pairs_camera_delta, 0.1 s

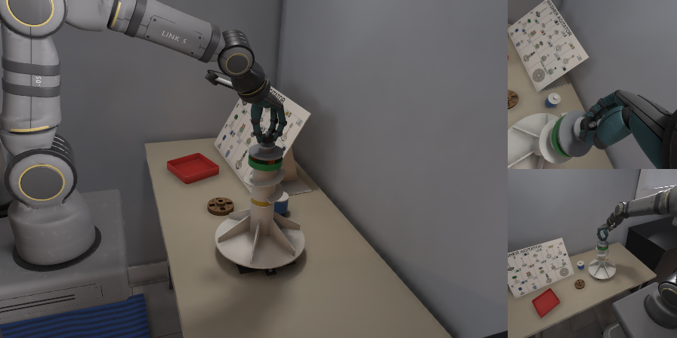R 25 -71 878, -6 88 47, 75 -27 60, 21, tips 11 23 104, 18 56 105, 4 57 105. Base. Camera 657, 5 -88 -47

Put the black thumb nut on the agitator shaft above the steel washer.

position x=+1 y=+1 z=+1 rotation rx=-1.4 ry=+22.3 rz=+11.5 grip=-15 thumb thumb_x=+2 thumb_y=+17 thumb_z=-5 index index_x=-1 index_y=-10 index_z=-3 middle middle_x=+0 middle_y=-9 middle_z=-3 | base forward=+0 left=+0 turn_left=+0.0
